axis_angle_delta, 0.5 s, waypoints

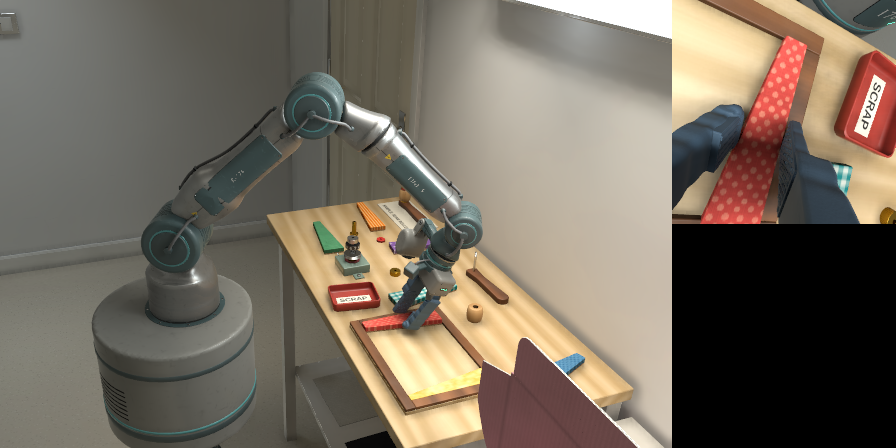R 358 -351 37, -22 38 -90, 41 87 27, 36. Base. Camera -595 -1108 844, 63 64 -45, 72 -70 1

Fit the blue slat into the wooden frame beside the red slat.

position: 0.0 0.1 0.1; rotation: -0.54 -0.76 0.36 0.7; gripper: 5.1
base: 0.0 0.0 0.0
